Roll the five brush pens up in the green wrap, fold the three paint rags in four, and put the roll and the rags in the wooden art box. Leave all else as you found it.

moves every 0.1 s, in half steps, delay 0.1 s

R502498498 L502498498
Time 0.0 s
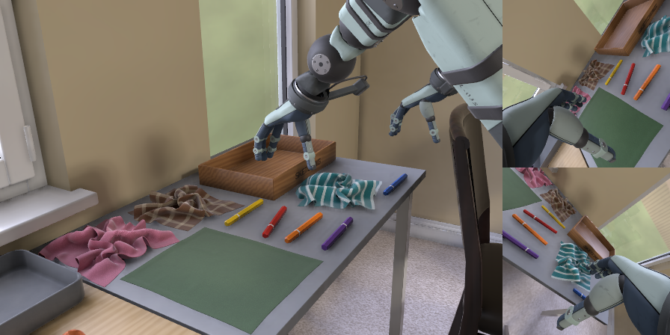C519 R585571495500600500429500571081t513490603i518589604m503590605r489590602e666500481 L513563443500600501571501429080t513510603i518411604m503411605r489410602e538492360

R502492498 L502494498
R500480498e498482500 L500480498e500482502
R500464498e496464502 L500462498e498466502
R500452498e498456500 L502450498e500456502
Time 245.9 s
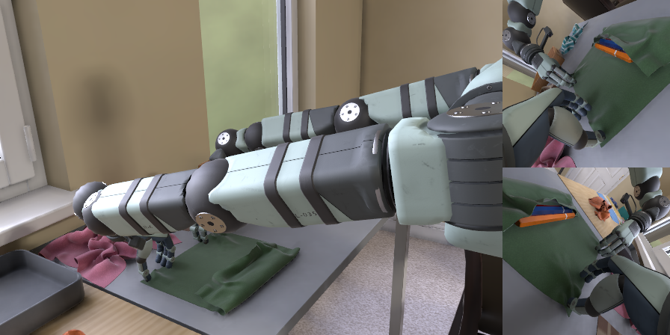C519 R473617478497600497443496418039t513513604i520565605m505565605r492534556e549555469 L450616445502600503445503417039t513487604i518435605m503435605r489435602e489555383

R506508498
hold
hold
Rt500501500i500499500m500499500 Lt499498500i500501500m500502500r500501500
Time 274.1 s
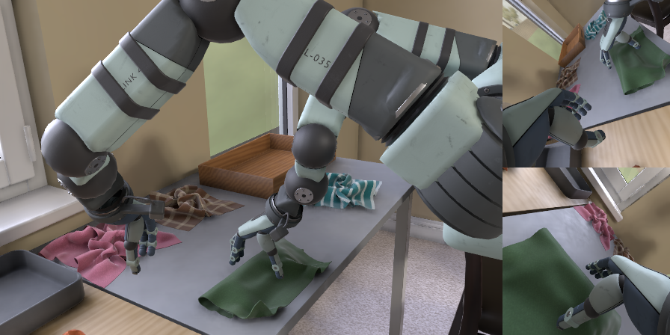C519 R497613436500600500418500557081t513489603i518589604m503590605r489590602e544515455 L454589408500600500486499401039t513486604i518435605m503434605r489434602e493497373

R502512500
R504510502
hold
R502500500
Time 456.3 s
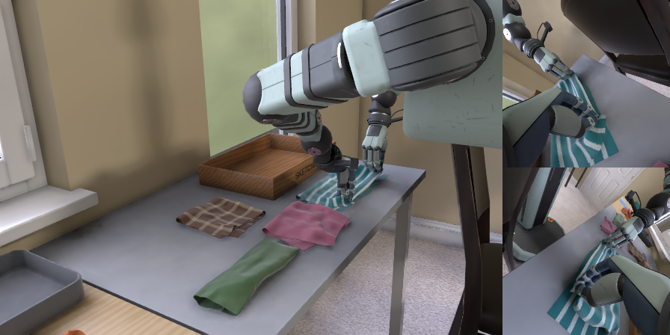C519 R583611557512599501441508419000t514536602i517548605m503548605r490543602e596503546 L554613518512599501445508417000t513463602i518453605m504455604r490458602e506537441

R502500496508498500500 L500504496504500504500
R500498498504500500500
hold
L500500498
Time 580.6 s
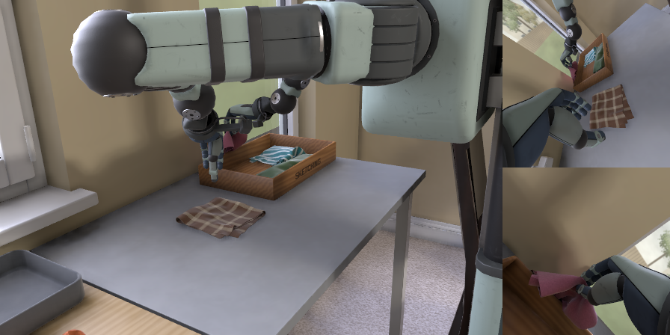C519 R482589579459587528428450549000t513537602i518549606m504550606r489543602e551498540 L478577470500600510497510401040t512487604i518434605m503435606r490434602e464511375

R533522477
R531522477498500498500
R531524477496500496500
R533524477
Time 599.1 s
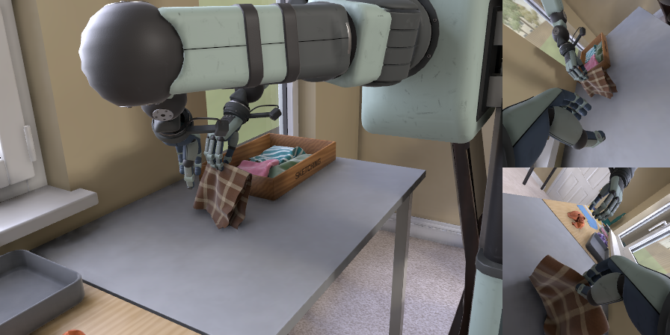C519 R480586504490599487440484422000t514538602i516551605m504549604r490546603e538491524 L470572449500600510497510401040t512487604i518434605m503435606r490434602e474509353

R500444500496510502500
R504440508496518504500
R508438516494524504500
R513440522494528506500
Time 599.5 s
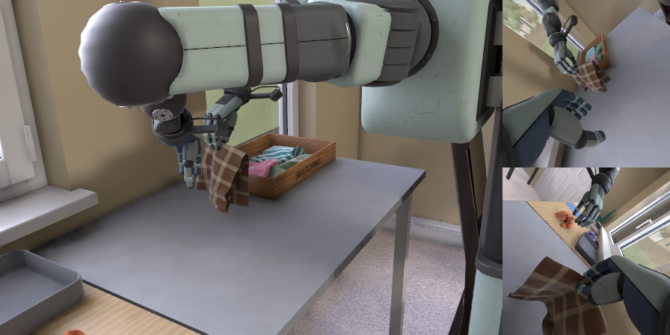C519 R479573505487598486433480429000t514538602i516551605m504549604r490546603e541481523 L470572449500600510497510401040t512487604i518434605m503435606r490434602e474509353

R513448526494532506500
R513462528496532506500
R513478532496530504500
R515486538498530504500
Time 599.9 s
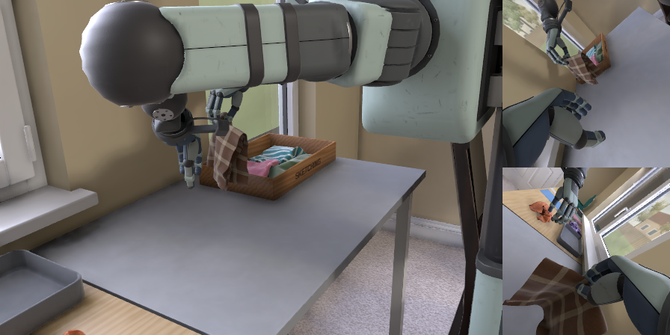C519 R481564510479597486419475447000t514538602i516551605m504549604r490546603e549471524 L470572449500600510497510401040t512487604i518434605m503435606r490434602e474509353

R515490544498530504500
R518490549498528504500
R520492553498528504500
R518492557500528504500
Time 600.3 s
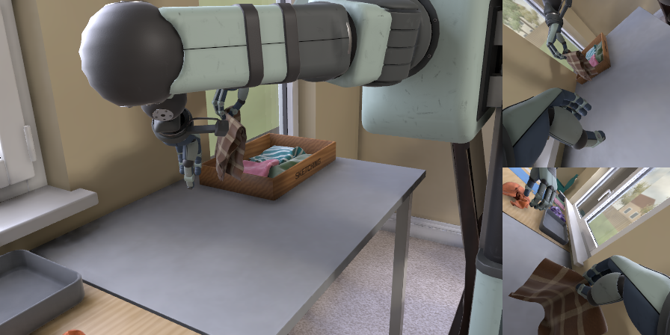C519 R484562520474596490410472467000t514538602i516551605m504549604r490546603e555468526 L470572449500600510497510401040t512487604i518434605m503435606r490434602e474509353

R518494559500528504500
R516494562498528506500
R516496562500530504500
R514496562500528504500
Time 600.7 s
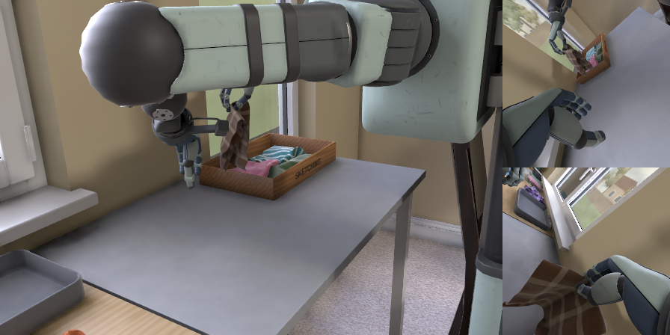C519 R487560534469595495406469487000t514538602i516551605m504549604r490546603e560467530 L470572449500600510497510401040t512487604i518434605m503435606r490434602e474509353

R512496560500528506500
R510498558500528506500
R508498554500526504500
R508498556502526504500
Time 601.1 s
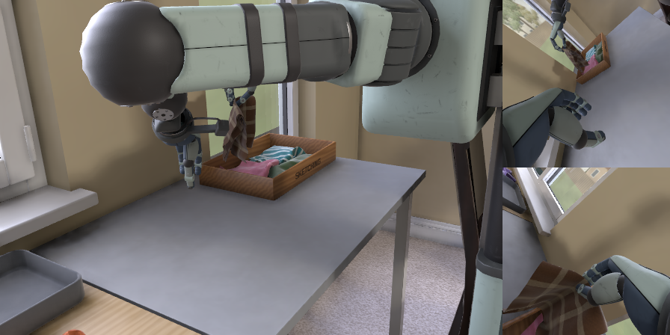C519 R488560547465594502406465507000t514538602i516551605m504549604r490546603e563467533 L470572449500600510497510401040t512487604i518434605m503435606r490434602e474509353

R506498556502528506500
R504500558502528506500
R502498558502528504500
R500498556502526504500
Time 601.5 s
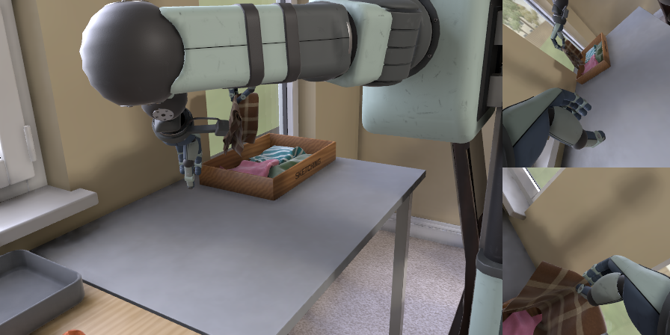C519 R488560560464593511411462526000t514538602i516551605m504549604r490546603e564469534 L470572449500600510497510401040t512487604i518434605m503435606r490434602e474509353

R494498554502524506500
R490500552502522506500
R485498548502518504500
R479500545502516504500
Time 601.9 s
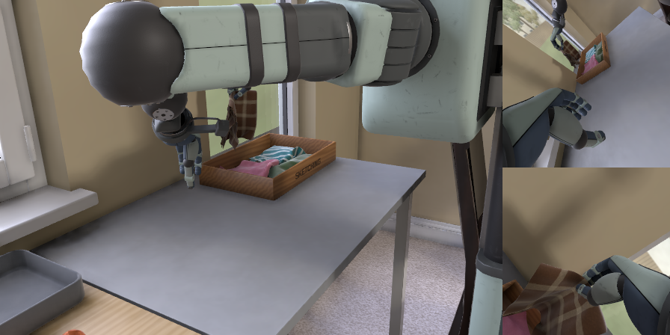C519 R486560573463591518419459541000t514538602i516551605m504549604r490546603e562471535 L470572449500600510497510401040t512487604i518434605m503435606r490434602e474509353

R471502543504514504500
R463506545504512504500
R459510545502512504500
R465514537502510504500
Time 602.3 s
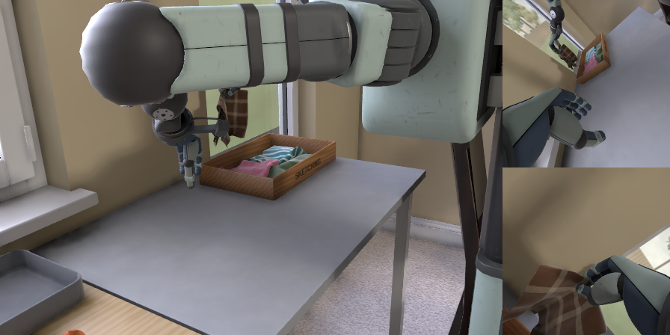C519 R478561583463590524424456548000t514538602i516551605m504549604r490546603e558477536 L470572449500600510497510401040t512487604i518434605m503435606r490434602e474509353

R475516527
R484524516502502502500
R490532508
R496532504
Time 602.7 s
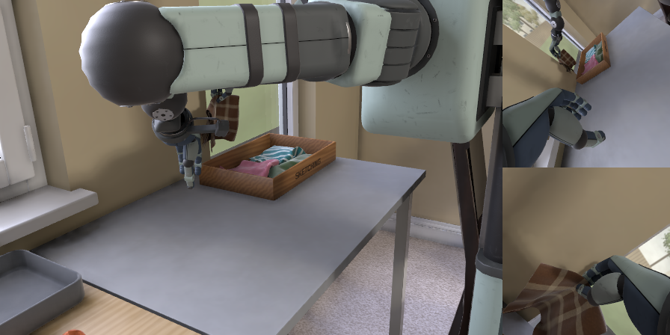C519 R473566588462589526427454551000t513538602i516551605m504549604r490546603e553485537 L470572449500600510497510401040t512487604i518434605m503435606r490434602e474509353

R498526502
R500514500
R502504498
hold
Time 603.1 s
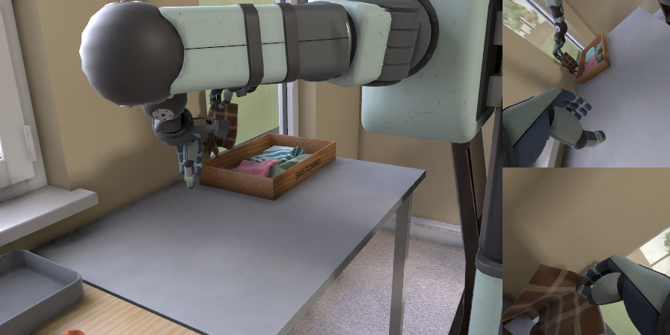C519 R472571589462589526427454551000t513538602i516551605m504549604r490546603e551491538 L470572449500600510497510401040t512487604i518434605m503435606r490434602e474509353

hold
hold
R502498500
hold
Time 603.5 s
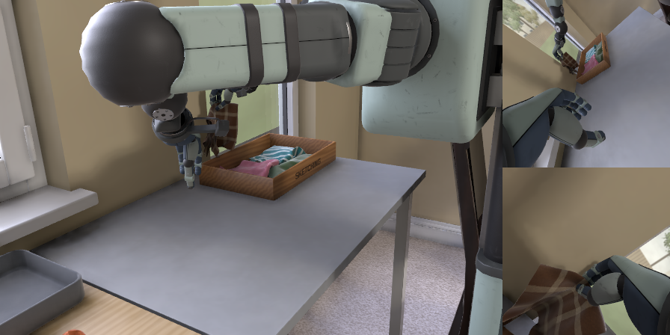C519 R472571589462589526427454551000t513538602i516551605m504549604r490546603e551491538 L470572449500600510497510401040t512487604i518434605m503435606r490434602e474509353

hold
hold
hold
hold
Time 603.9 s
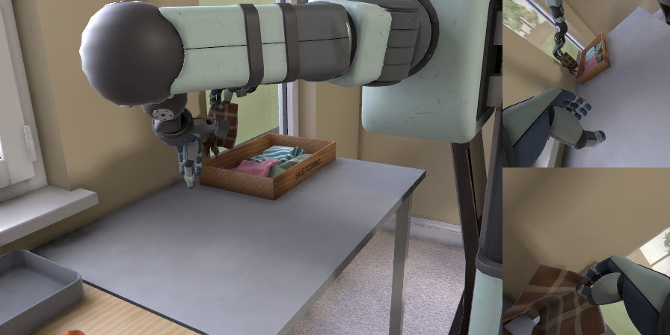C519 R472571589462589526427454551000t513538602i516551605m504549604r490546603e551491538 L470572449500600510497510401040t512487604i518434605m503435606r490434602e474509353

hold
hold
hold
hold
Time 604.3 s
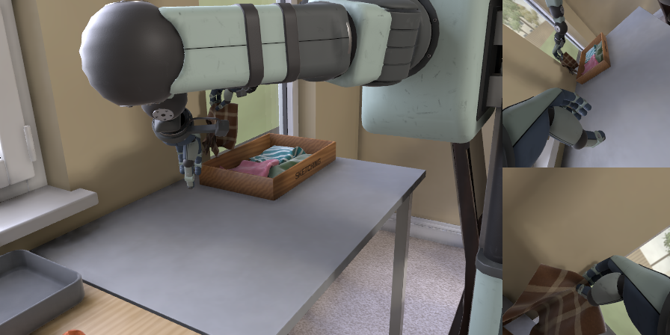C519 R472571589462589526427454551000t513538602i516551605m504549604r490546603e551491538 L470572449500600510497510401040t512487604i518434605m503435606r490434602e474509353

hold
hold
hold
hold
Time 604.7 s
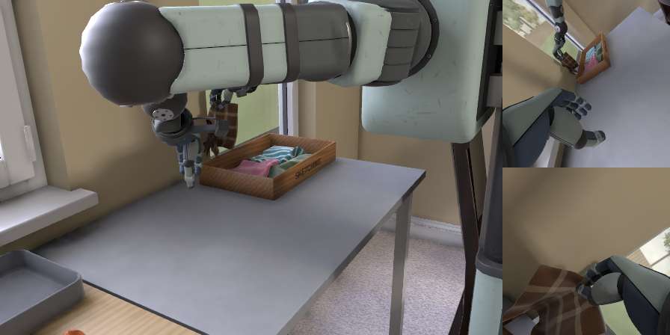C519 R472571589462589526427454551000t513538602i516551605m504549604r490546603e551491538 L470572449500600510497510401040t512487604i518434605m503435606r490434602e474509353

hold
R502498500
R500494502502500502500
R498490502504500506500
R498490502504500508500
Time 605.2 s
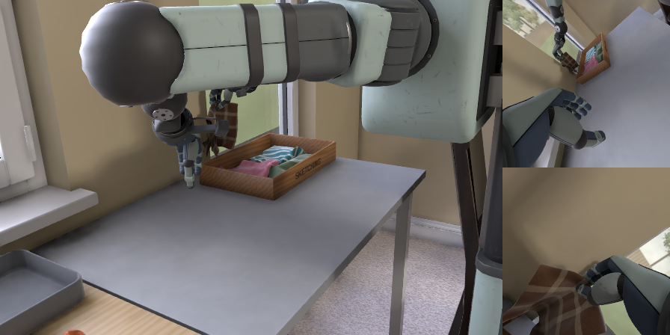C519 R471571589462588526427453550000t513538602i516551605m504549604r490546603e551491538 L470572449500600510497510401040t512487604i518434605m503435606r490434602e474509353

R498494502504500508500
R496494504506500508500
R494498504506500510500
R494504504506500510500
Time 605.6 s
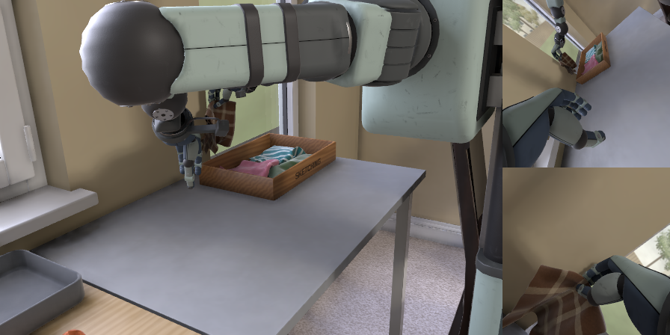C519 R470569590456584530431446548000t513538602i516551605m504549604r490546603e550493538 L470572449500600510497510401040t512487604i518434605m503435606r490434602e474509353

R496508504508500510500
R498508502506500508500
R502508500
R502510498
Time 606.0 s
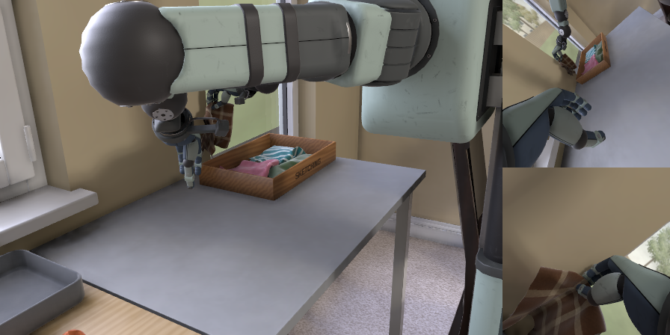C519 R468571591451580534434441546000t513538602i516551605m504549604r490546603e550496538 L470572449500600510497510401040t512487604i518434605m503435606r490434602e474509353

R504510498
R502508498
R502510500
R502510500
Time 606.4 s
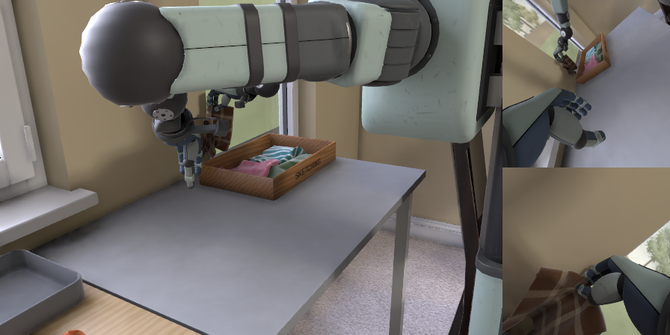C519 R468573591451580534434440546000t513538602i516551605m504549604r490546603e549498539 L470572449500600510497510401040t512487604i518434605m503435606r490434602e474509353

R504510500
R504508500
R502508500
R502508498
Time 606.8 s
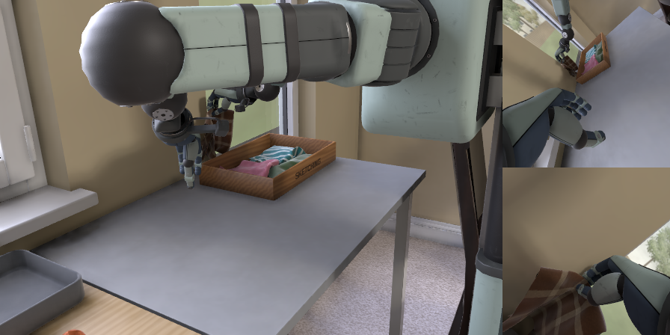C519 R468576591451580534434440546000t513538602i516551605m504549604r490546603e549500539 L470572449500600510497510401040t512487604i518434605m503435606r490434602e474509353

hold
hold
hold
hold
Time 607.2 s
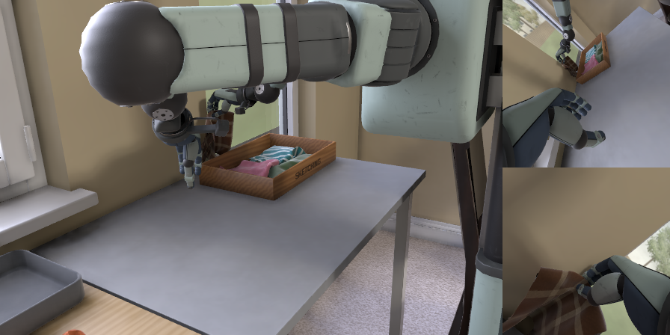C519 R468577591451580534434440546000t513538602i516551605m504549604r490546603e548501539 L470572449500600510497510401040t512487604i518434605m503435606r490434602e474509353

hold
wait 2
R506506496498500498500
R512514494498500496500
R516522490498500496500
